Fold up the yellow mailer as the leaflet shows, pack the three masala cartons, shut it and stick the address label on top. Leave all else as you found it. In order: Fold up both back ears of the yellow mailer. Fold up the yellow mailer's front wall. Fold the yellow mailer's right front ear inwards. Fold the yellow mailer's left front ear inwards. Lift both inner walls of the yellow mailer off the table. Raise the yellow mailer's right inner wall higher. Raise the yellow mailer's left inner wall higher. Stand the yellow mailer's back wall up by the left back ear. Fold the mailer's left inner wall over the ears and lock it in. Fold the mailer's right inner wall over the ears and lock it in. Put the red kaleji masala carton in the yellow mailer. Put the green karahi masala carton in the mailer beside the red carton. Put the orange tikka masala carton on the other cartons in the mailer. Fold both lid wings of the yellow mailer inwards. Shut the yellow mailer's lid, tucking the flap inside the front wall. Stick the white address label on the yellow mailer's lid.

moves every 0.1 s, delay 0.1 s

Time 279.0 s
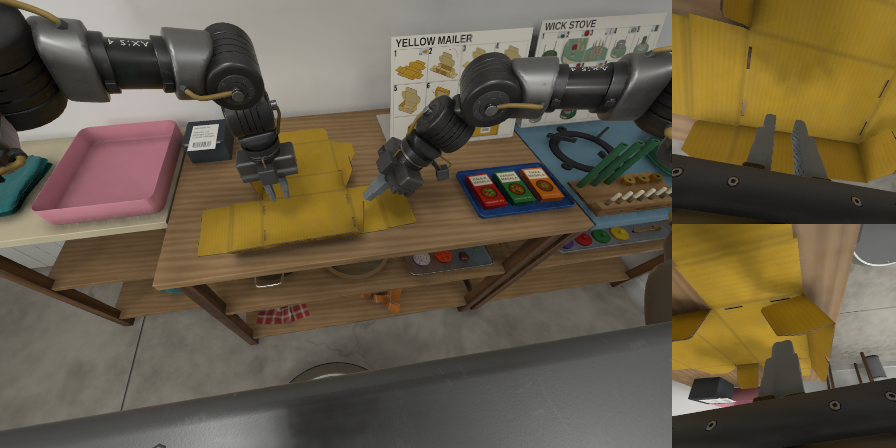C555 R512618355453588500518510402000e605541335 L466621346513599501598487518019e409533319 E492555

R450498511505502486500e424479523 L473508442499500487500
R452498511505502486500e422480516 L475507442499501487500
R454501511504502487500 L476507446499501487500
R460514509504501488500 L481506458499500489500
R469530507503501491500 L487504472499500493500e470509477
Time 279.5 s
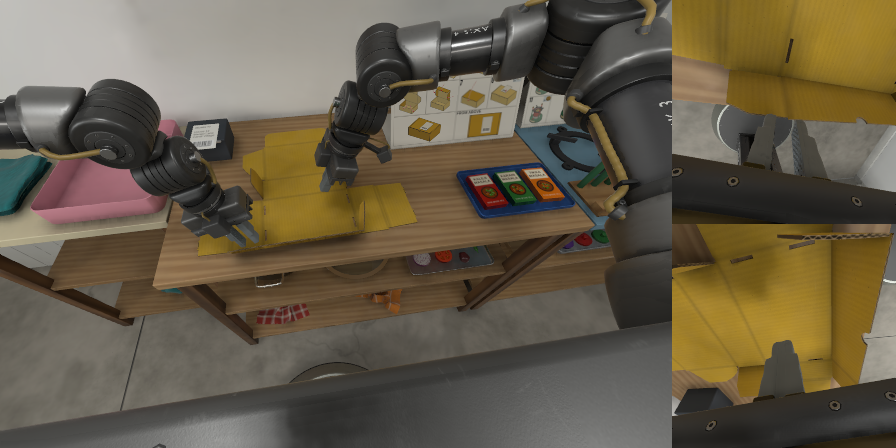C555 R491619360473596507518513403000e567533343 L455624323532595501593468517019e377541304 E492555

R483544504502501495500 L494503486
R496549502 L500501495
R502546501
R502536500e495522501
R500527499e496517500
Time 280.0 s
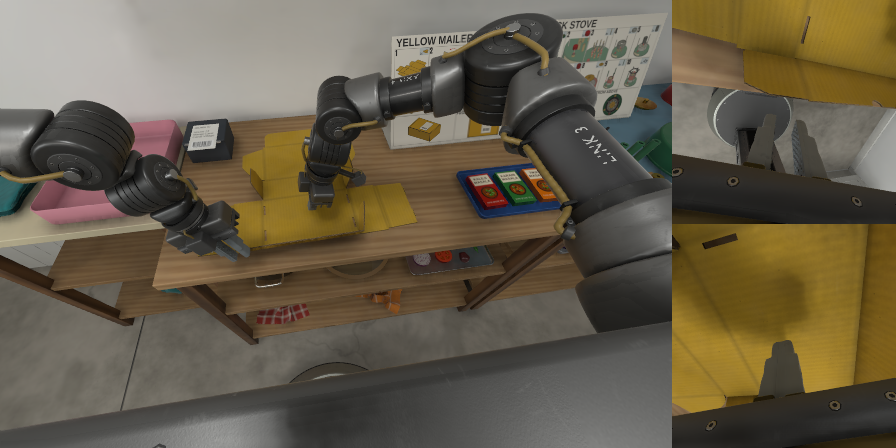C555 R486641361477597509518513403000e556547343 L453624319534594500593466517019e373542300 E492555

R499520499 L499500500500500499500
R501511500 L500500500
R501511500
hold
hold
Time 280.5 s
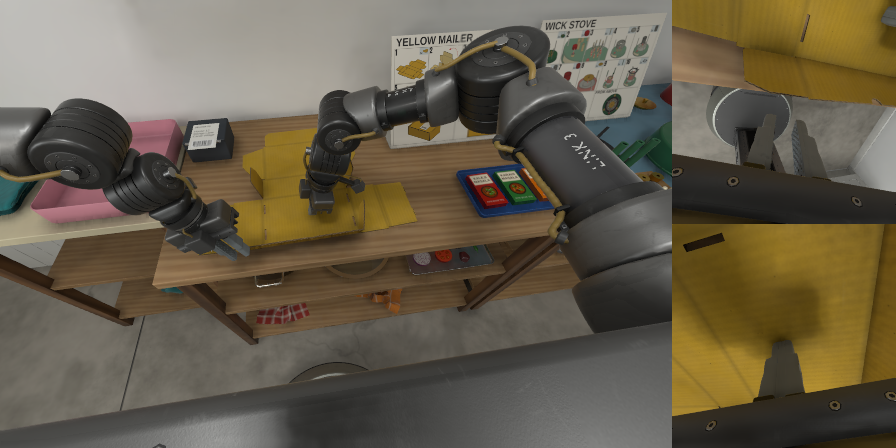C555 R486643362477597510518514403000e556549344 L453623319535594500592465517019e373542301 E492555

hold
hold
hold
L500501504
hold
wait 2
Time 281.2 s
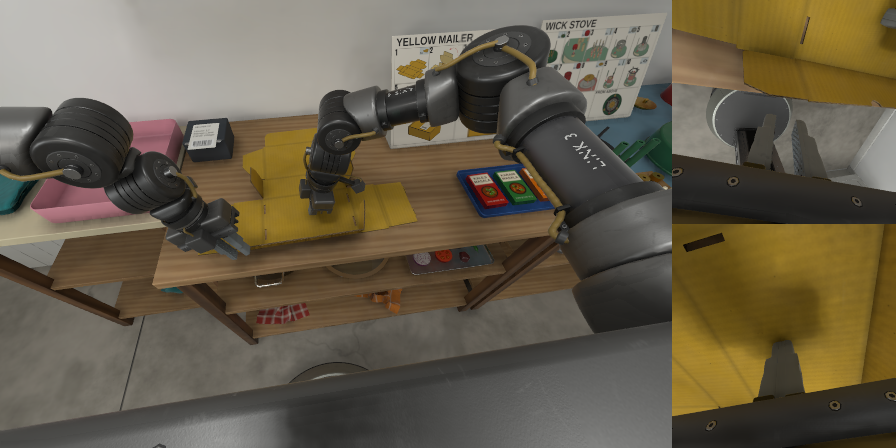C555 R486643362477597510518514403000e556549344 L453623320535594500592465517019e373542301 E492555

L499511501
L498522502
L496535503
L493540506
L487526512500500499500
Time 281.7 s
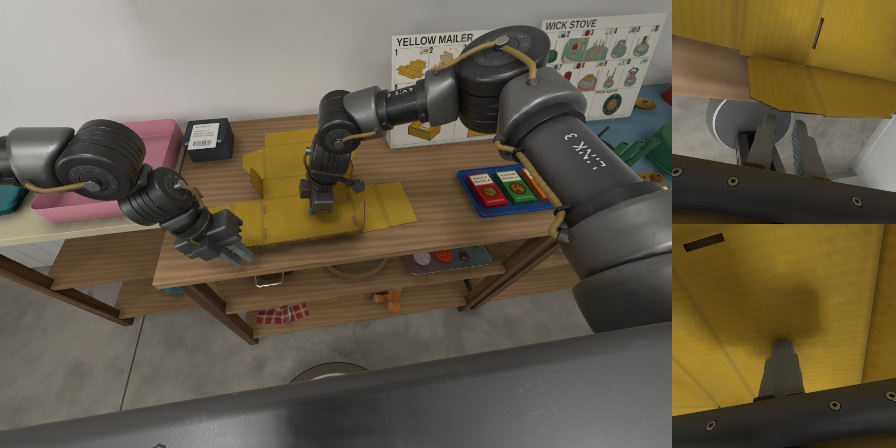C555 R486643362477597510518514403000e556549344 L451637321535594499592466517019e373551302 E492555

L483504519501500498500
L485491522503499497500
L490489523505498496500
L499486531508497495500e494494494
L509484538510496495500
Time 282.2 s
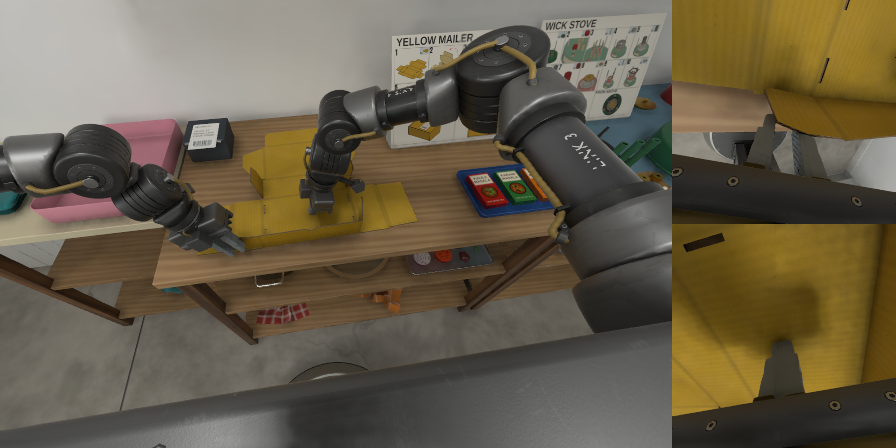C554 R486643362477597510518514403000e556549344 L447633331540591507590459516019e368551297 E492555

L524486536511495495500
L536490528511494494500
L541498513509495494500
L540503502507497494500
L532508493504498496500
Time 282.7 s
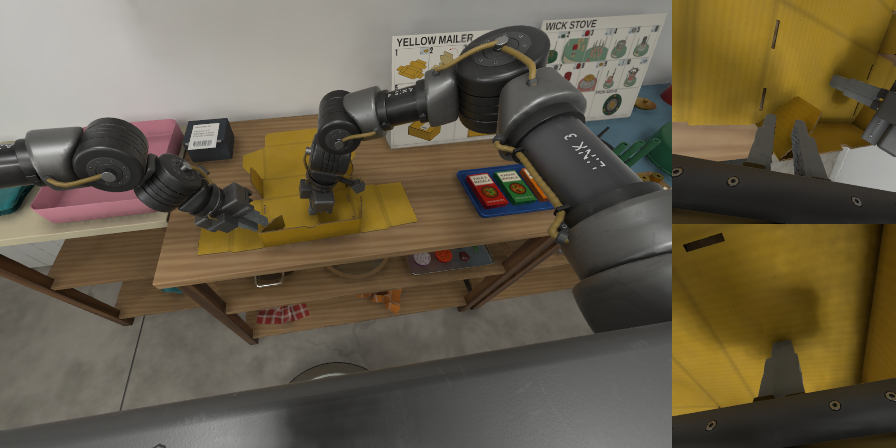C555 R486643362477597510518514403000e556549344 L463630341547585525584449516019e374555303 E492555

L522508491502499497500e509508507
L511506494e503505503
L503502500e500500501
L492498506
L480495511499501502500
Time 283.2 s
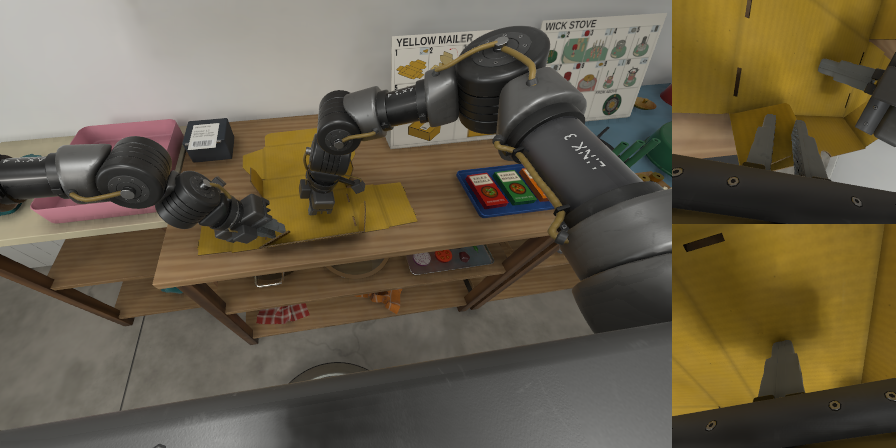C555 R486643362477597510518514403000e556548344 L468631339549583527583446515019e376556304 E492555

L464494509495502505500
L452494502491504506500
L454487492490504506500
L465478483491504505500
L480474484494503503500
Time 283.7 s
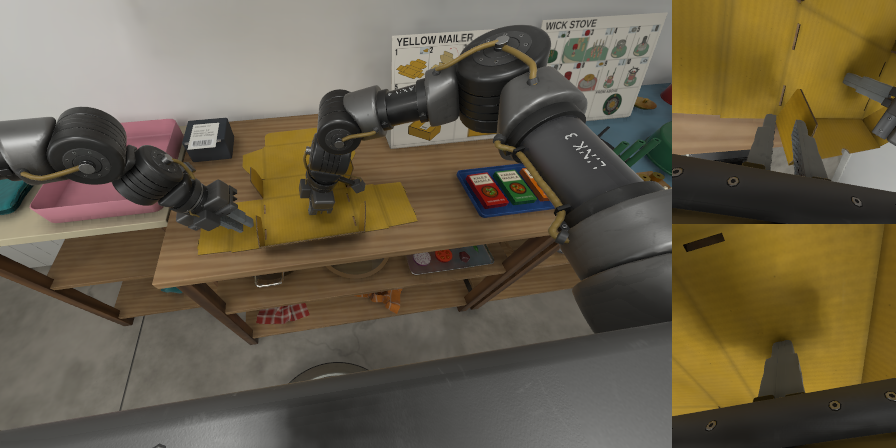C554 R486643362477597510518514403000e556548344 L448624337543589514588455516019e368547296 E492555

L490477490496502502500
L497486496
hold
L500501501
hold
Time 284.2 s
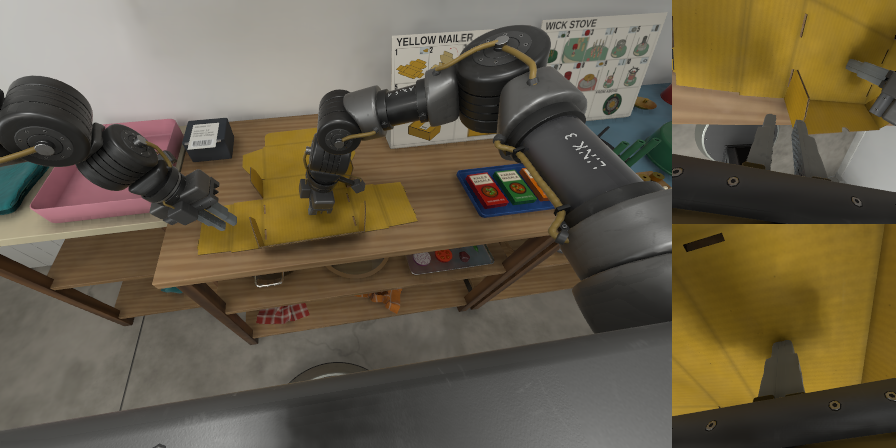C555 R486643362477597510518514403000e556548344 L446618334541590510589457516019e366542294 E492555

hold
hold
R501500500499500500540 L493499507498500504531e504490504
R501487500499500500540 L484497514497500509500e510484509
R501463500499500500540 L471495523496501515500e520475515
R503442500500499500540 L462496527495501519500e527475520
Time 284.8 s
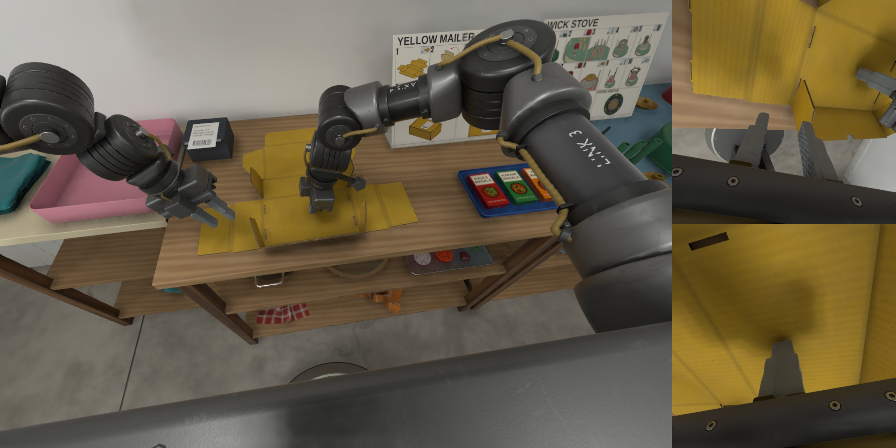C555 R486637361477597509518513403012e558544343 L439617338531595506593468517048e371537296 E492555

R510435500501494498538 L465499523496500517500
R522441503502486496500 L473506515497500512500
R542460506504474494500 L479512511498500509500
R560479509505463492500e540470491 L481517509499500507500
R570492511506456490500 L484528507500500506500
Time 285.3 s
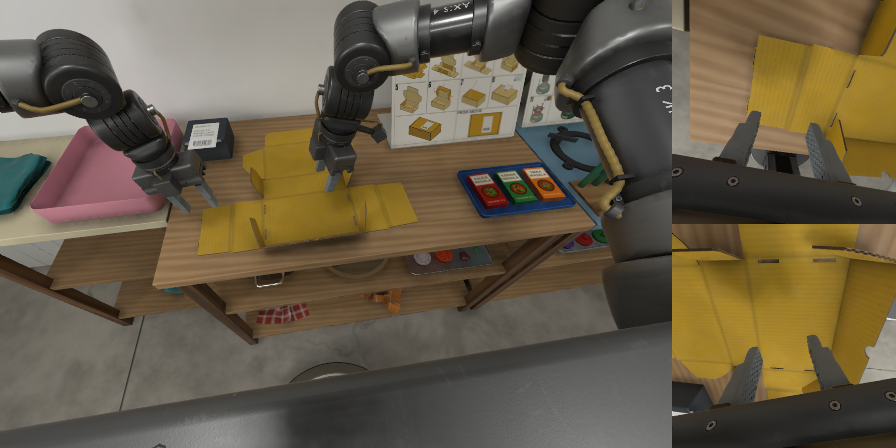C555 R502613363482598508550516415050e571524340 L426620347511599501598489518050e379533303 E492555

R570497511506454490500 L486538504500500505500
R564506510504453492500 L489537502
R557514509501454494500 L493527501
R553519509500454495500 L497514500
R551523509500455496500e525517499 L499505500
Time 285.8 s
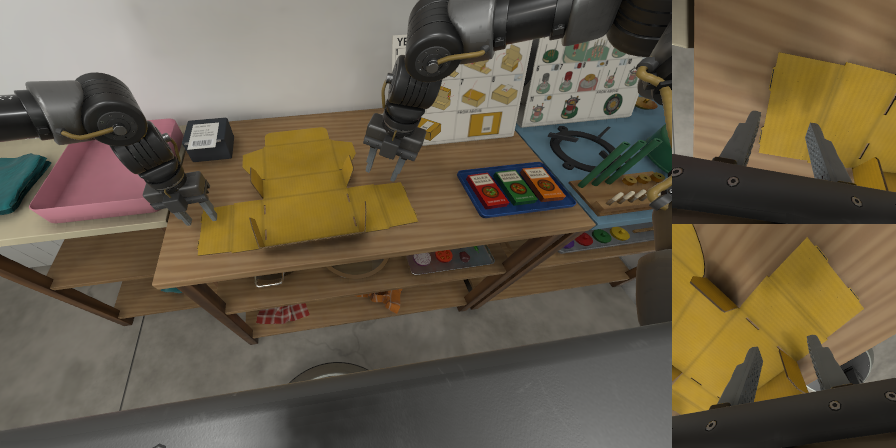C555 R533616368490599502597511479050e588520336 L421635348507600501598493518050e379542305 E492555

R543533508500464497500e521528503
R531542505500475498500e513535506
R518540503500487498500e508534506
R508530501e503528505 L500501500
R502516500e502513502
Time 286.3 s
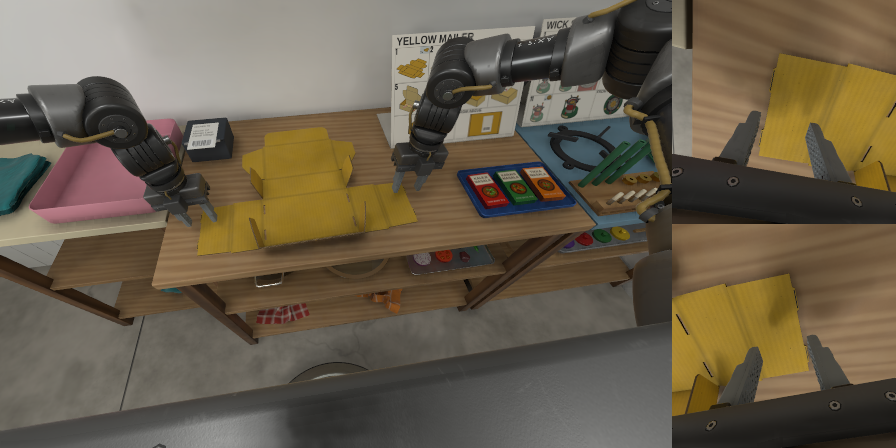C555 R547634371493600498598507518050e595535338 L420635348507600501598493518050e379542305 E492555

Re499504501
R500500500
hold
hold
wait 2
R500499499 L500499498
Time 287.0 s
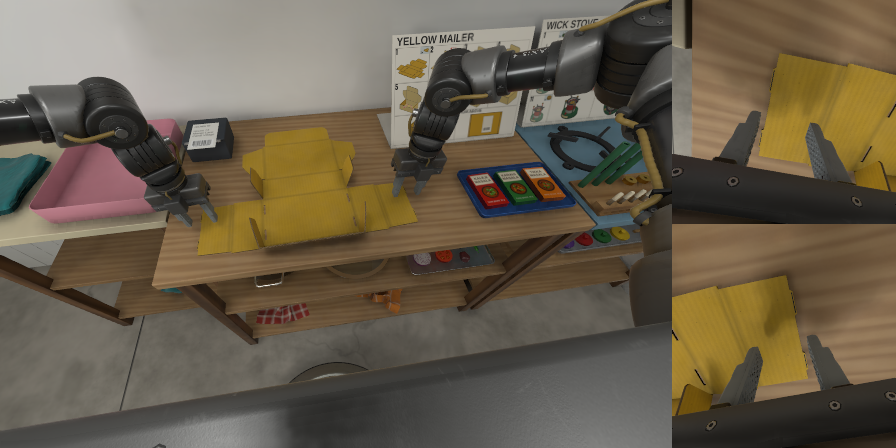C555 R548635371493600498598507518050e595536338 L421635348507600501598493518050e379542305 E492555

hold
hold
hold
R500505500 L500505500
R500511500 L500511500
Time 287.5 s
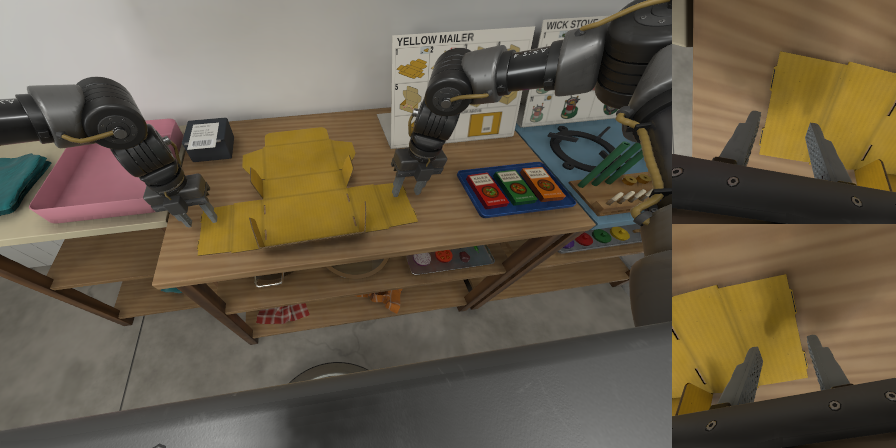C555 R548636371493600499598507518050e595537338 L421636348507600501598493518050e379542305 E492555

R500517501500499500500 L500517500
R500519501 L500518501
R500516501 L499517500
R500512500 L499512500
R500506500 L500506500
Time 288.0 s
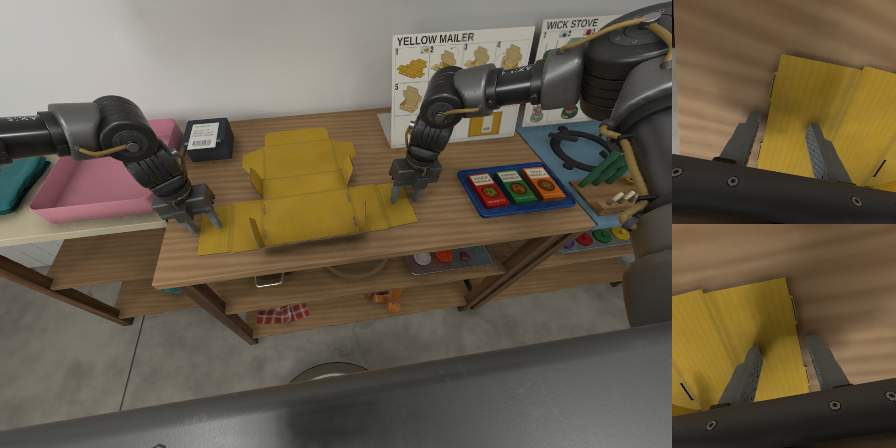C555 R547643371493600498598507519050e594542339 L420644348507600501598493518050e379547306 E492555

hold
L500503500
hold
hold
R496502499 L504502501
R492501498 L508501501
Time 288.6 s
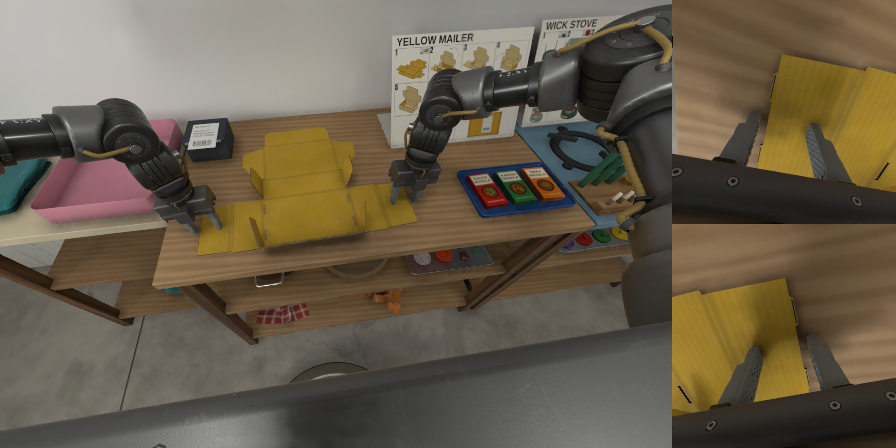C555 R547644372494600499598506519051e593542340 L420644348506600501598494518051e380548307 E492555

R490501498 L510501502
R492501498 L508501501
L506501501
L505500501
R497499499 L505499501
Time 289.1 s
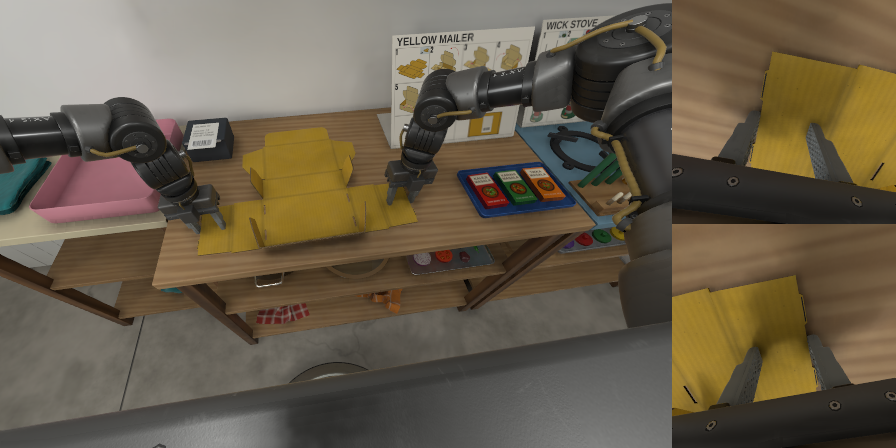C555 R545644371495600499598506519051e591542340 L423644348505600501598495518052e382548308 E492555

R496497499 L505496501
R496493499 L505493501
R495491499 L505491501
R494489499 L506490501
R492489499 L507489501e501492500
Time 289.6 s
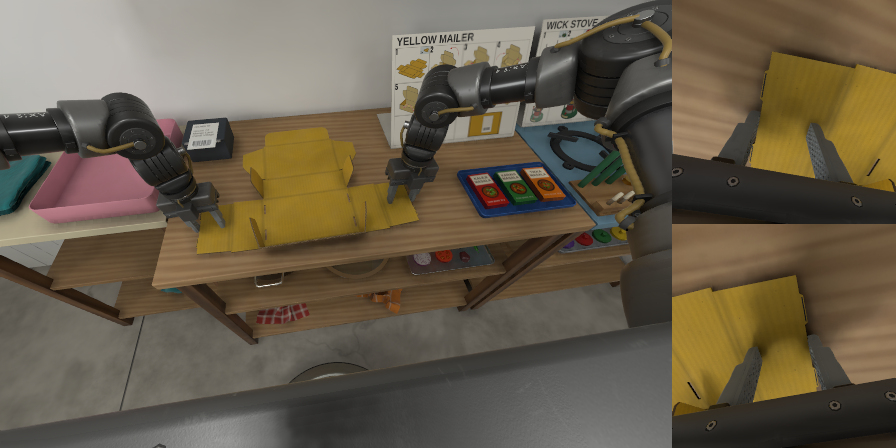C555 R545641371495600499598505518052e592540340 L423641348505600501598495518052e381546307 E492555

R491489498500500503500 L508488502500500497500e501491500
R491488498499500504500 L509488502501501496500
R490487498499500507500 L510488502501501494500
R489487498499499509500 L511487502502500491500
R487487498498499510500 L513487502502500489500
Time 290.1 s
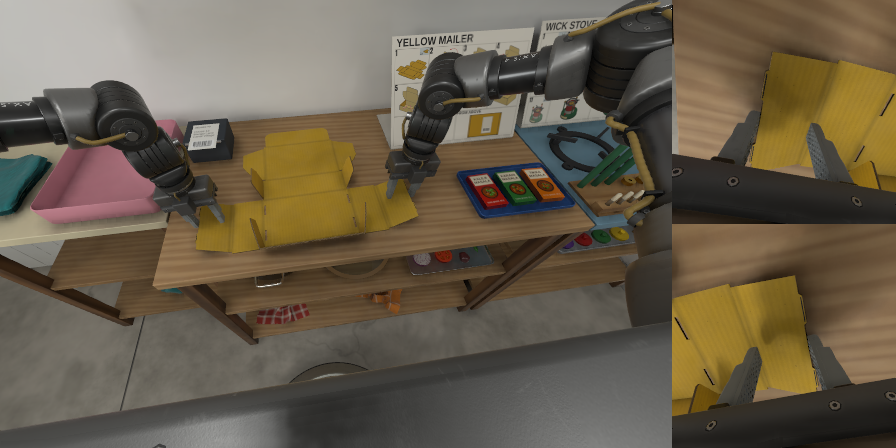C555 R543635371490599498598511518052e595538339 L425635349510599502598490518052e380543306 E492555

R486487498498499512500 L514487502502501488500
R485488498498499513500 L515487503502501487500
R484489497497499515500 L517488503502500485500
R482493497496500517500 L519493504503500483500
R481500497496500518500 L519500504503500482500
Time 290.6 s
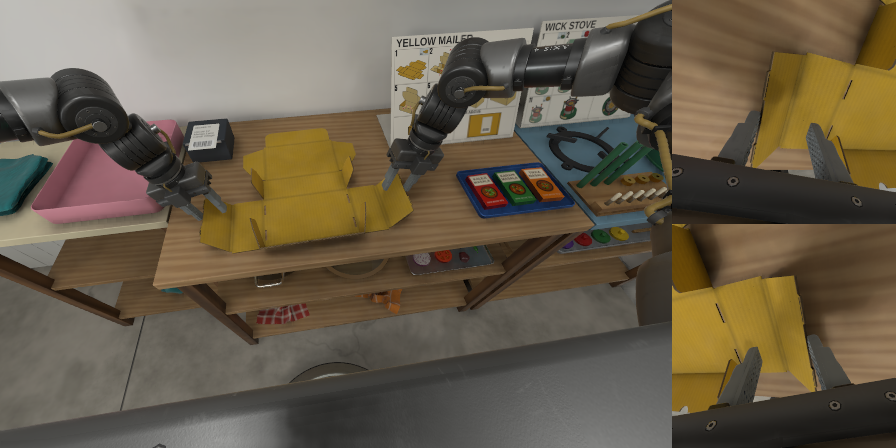C554 R538628370470595495594530517051e603538336 L430628350529595506594470518052e372543301 E492555

R481511497497499516500 L519511503503501484500
R483522498497499514500 L516522504502500486500
R487522499498500511500 L512520504502500489500
R487520497499500508500 L510519501501500493500
R484514498 L506513500
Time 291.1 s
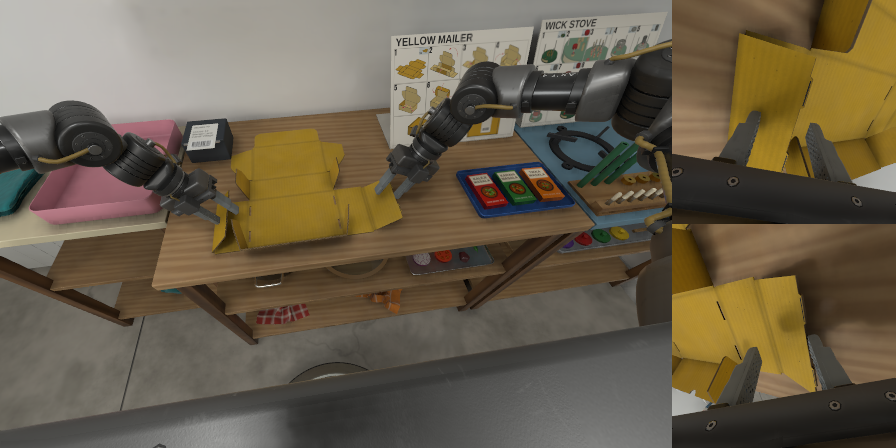C555 R533635368454588491587547515052e607548335 L436635351547588509586452516051e368554298 E492555

R483507501
R483497503500499504500 L499498502500500498500
R484490502 L500491501
R488485500 L503485501
R489483499 L508483501
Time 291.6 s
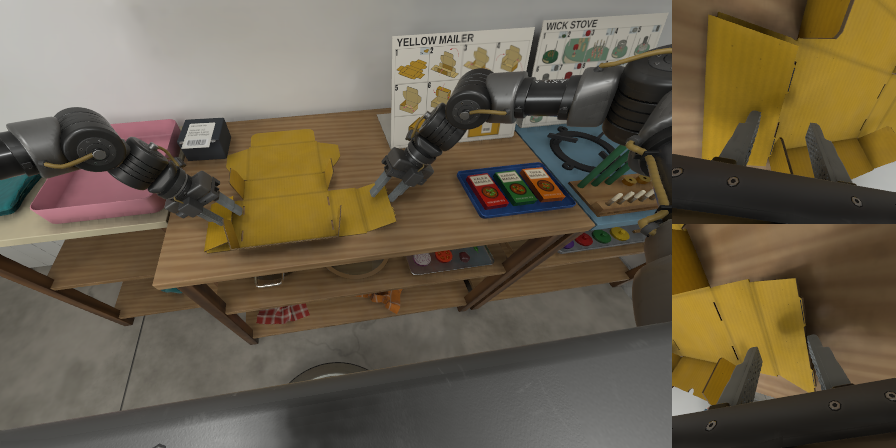C555 R530633368452587491586549516050e606548335 L438633351549587509585450516050e369553297 E492555

R491483498e499488500 L512483502
R489481497 L516482503e507487507
R483478496 L520479504
R476477495 L525477505
R471479495 L529479505
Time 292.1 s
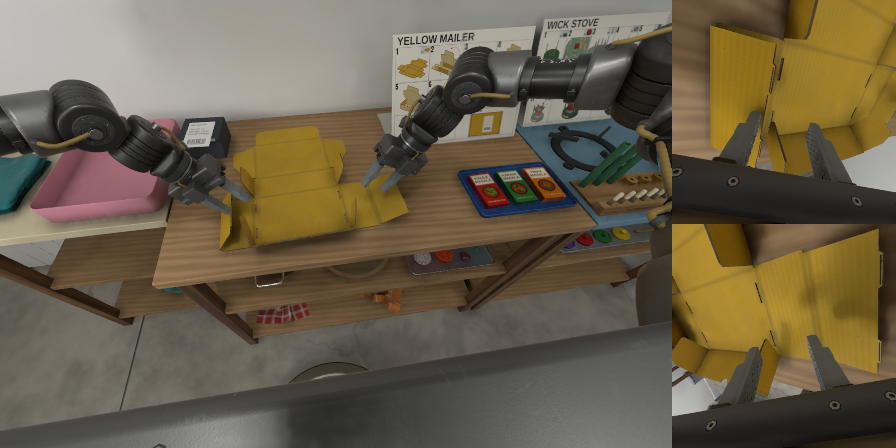C555 R522622366451587491585550516050e603541336 L447622353549587509585450516050e373546301 E492555

R468483494 L531483506
R466488494500500499500 L533488506500500501500
R466492494 L533492506500500502500
R470493495501500498500 L528494505500500502500
R478491496501500497500 L520491503499500503500
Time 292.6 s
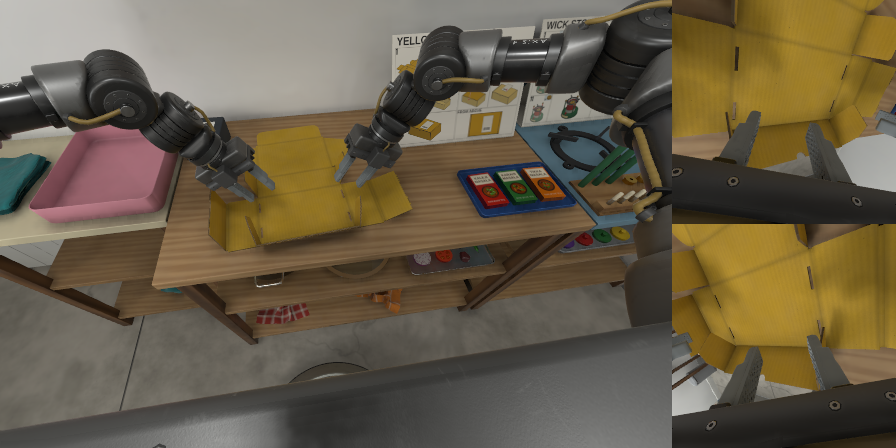C555 R504616363453588491586548516050e591538339 L464616356547588508587452516050e384543309 E492555

R494477499502500492500 L505477501498500507500
R510464501502500488500e484459495 L491463498498500512500
R516462502502500488500 L484463496498500513500
R515473501502500490500 L486473495498500511500
R509486502501500494500 L491487498
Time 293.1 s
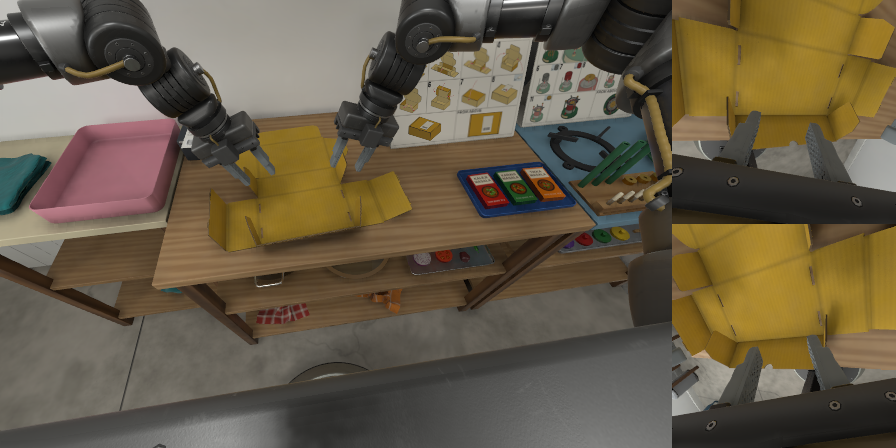C555 R508602364467594494593533517050e584523338 L460602355532595506593467517050e392529311 E492555

R503496502
hold
L500500500
L500499499
hold
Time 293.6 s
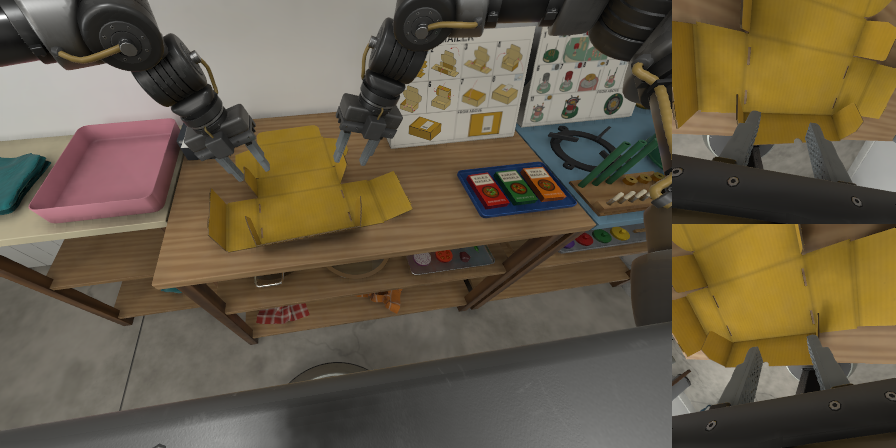C555 R509601364469595494593531518050e584522338 L459601355530595505593469518050e392527311 E492555

R501501501 L501501501500500501500
R508504503500500499500 L504508504499500505500
R517507507500499498500 L510518509498499510500
R532512512501498497500 L518531514497498517500e558500524
R543516516501498496500 L522541518497497521500
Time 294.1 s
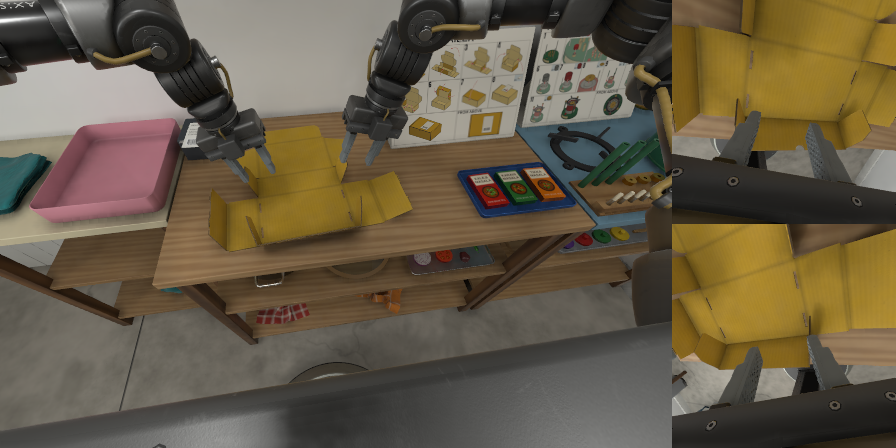C555 R516604367472596494594528519050e587522337 L463608358518598503596482520050e406527317 E492555

R550519518501498495500 L518548516498497518500
R550521518501498495500 L511552510499498511500
R543526515501499495500 L502554504499499505500
R534532512502499494500 L499552501500500502500
R526540508502499494500 L499544500
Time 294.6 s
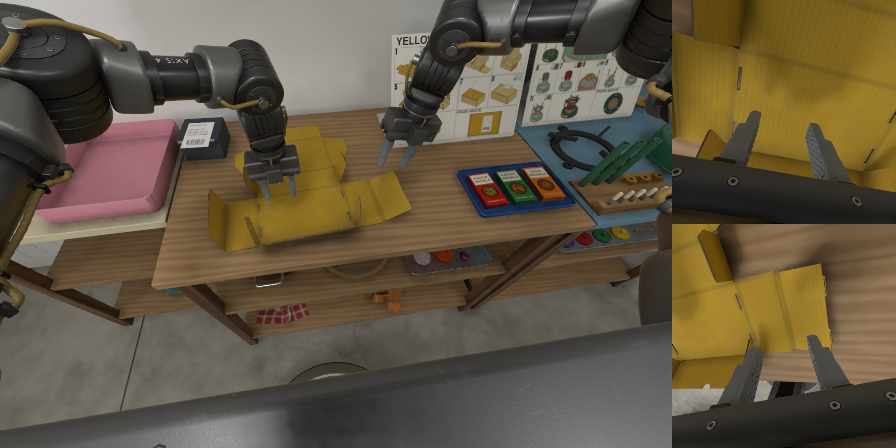C555 R538616375480598495595520522050e594528337 L468634363500600500597500522050e427541325 E492555

R520543506501500495500e499519505 L500534500
R514536503501501496500 L500525500
R509525501 L500519499
R503512501501500499500 L500512500
R501506501
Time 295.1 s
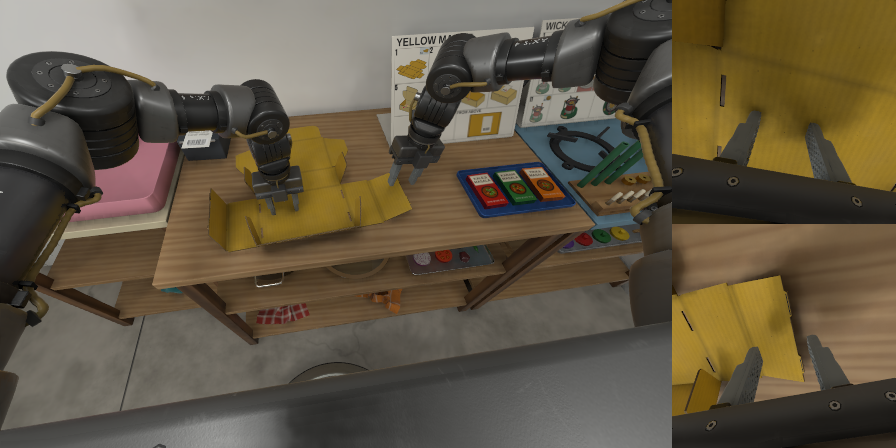C554 R545632377486599497596514522050e594536340 L468644364500600501598500522050e428549326 E492555

R499502503 L499512499
hold
hold
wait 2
R499501504
hold
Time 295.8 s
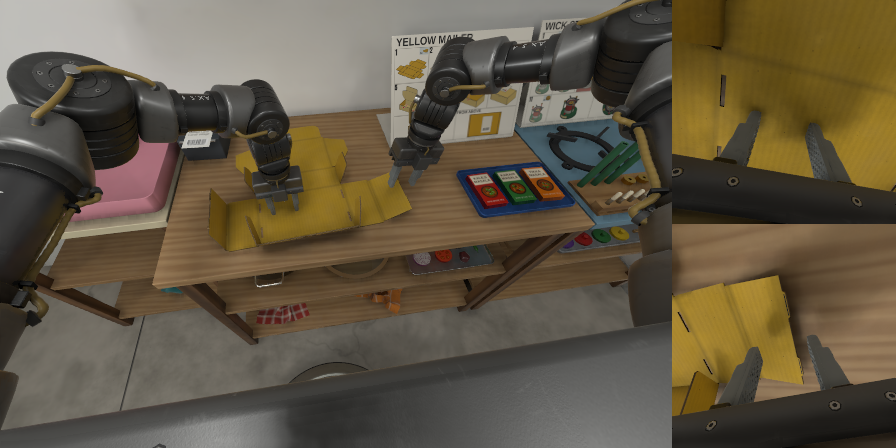C554 R545632377486599497596514522050e593536339 L468643364500600501597500522050e427548326 E492555

hold
hold
R497510501500500498500
R494518501500499496500
R494522501500499495500
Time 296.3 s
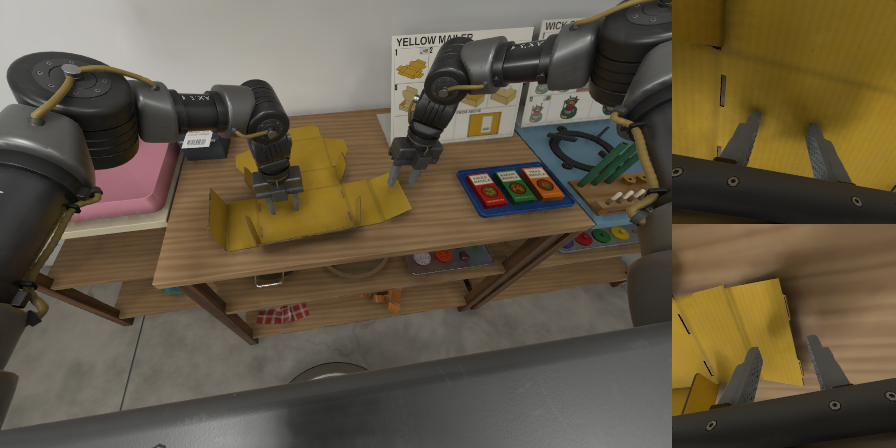C554 R544634377488599497597513522050e590538341 L468643364500600501597500522050e427548326 E492555

R496520501501500496500
R493512500501501497500
R489504499500500498500
R488496500
R492492500500500502500
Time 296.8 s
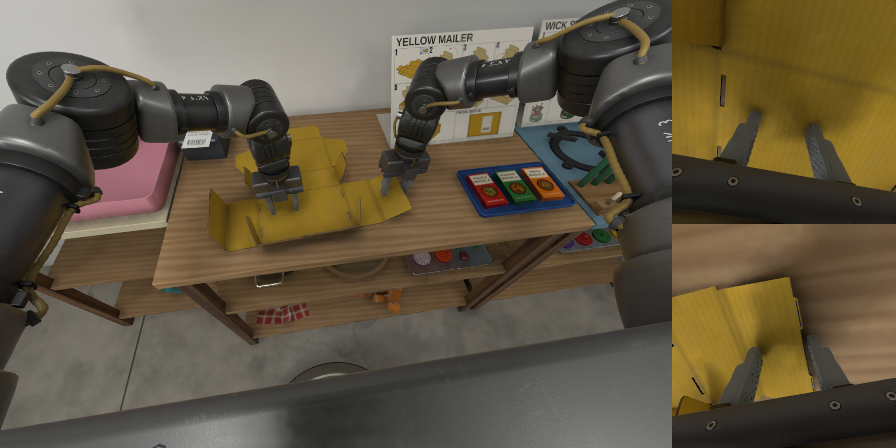C554 R540640377494600498597507523051e584540342 L468643364500600501597500522050e427548326 E492555

R492489500499500505500
R492489500498500507500
R491488500498500508500
R491487500498500510500
R490486500497500511500
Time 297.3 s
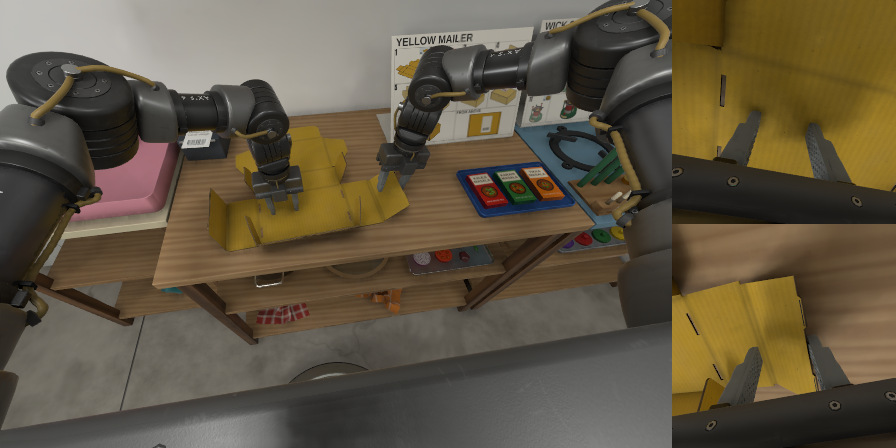C554 R536633376482598496596518522050e590538341 L468643364500600501597500522050e427548326 E492555

R489486499497500512500
R487489499496500514500
R486496499496500516500
R486507499496500514500
R488516499497500511500
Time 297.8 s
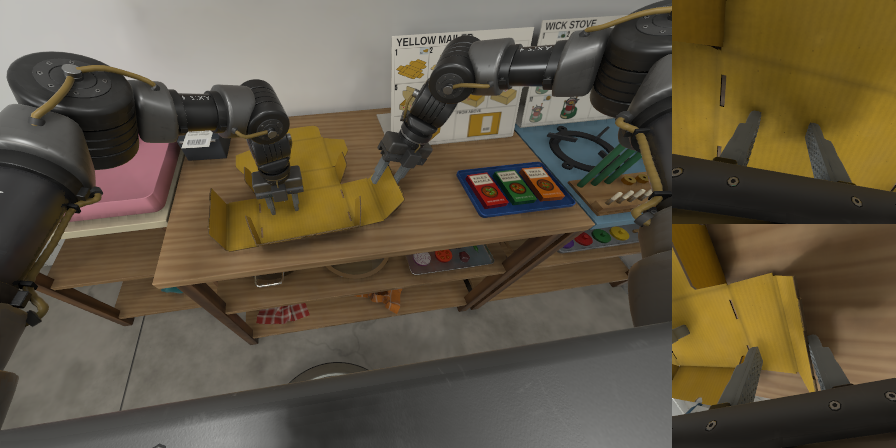C554 R531629375462592491590539521050e599542339 L468643364500600501597500522050e427548326 E492555

R488521499498500508500
R491521500499500506500
R494515500
R497507501
R497497501
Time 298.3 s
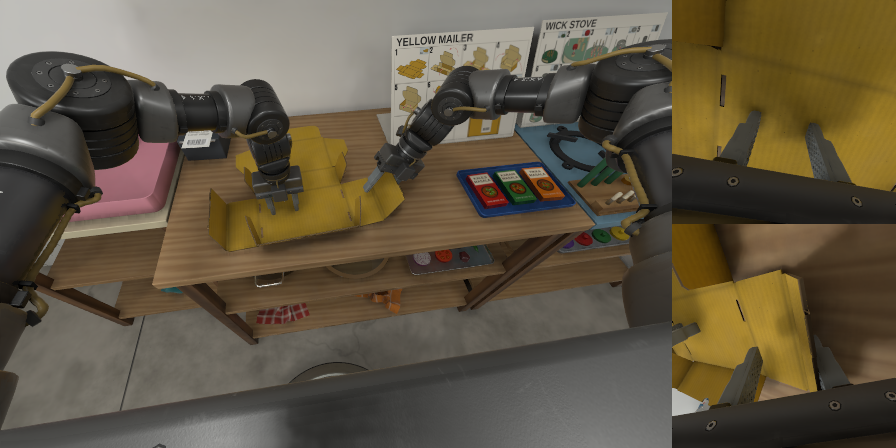C555 R527637373452587489585549520050e599550339 L468643364500600501597500522050e427548326 E492555

R496490501e499490500
R495486501
R493485500
R490484499
R486482498
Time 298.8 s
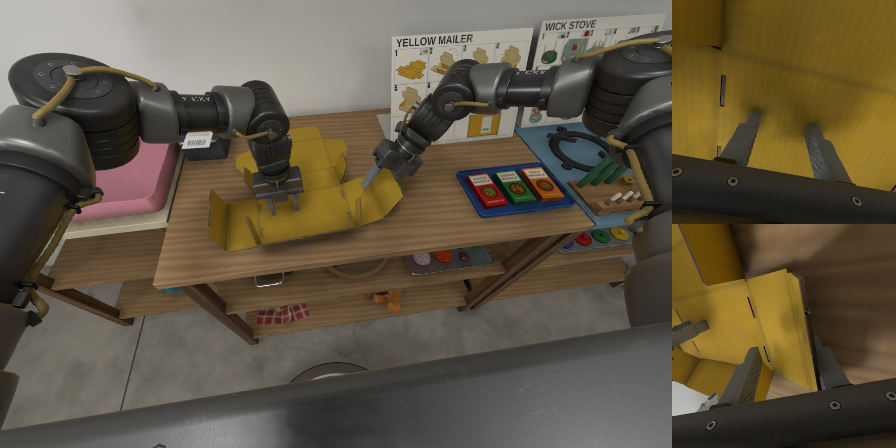C554 R524630373452587489585549520051e599546339 L468644364500600501597500522050e427549326 E492555

R479479497
R473479496
R467481494
R465484494
R464490493
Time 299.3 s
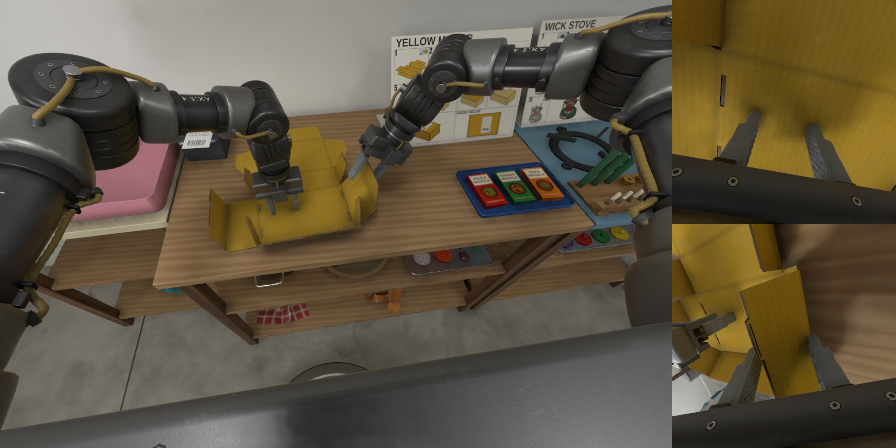C554 R513620370452587489585549520050e592540340 L468644364500600501597500522050e427549326 E492555

R465494494500500499500
R470496495500500498500
R477492497500500497500
R494478501501500493500e483473498
R509465504503500489500
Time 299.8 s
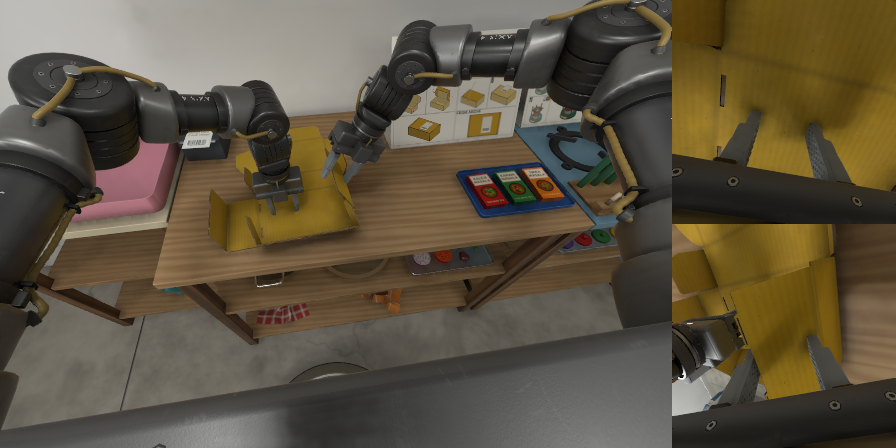C555 R499615367456589489587545520050e581535342 L468644364500600501597500522050e427549326 E492555

R515465505503500488500
R513475504502500490500
R508488504500500494500
R503496503
R501501503
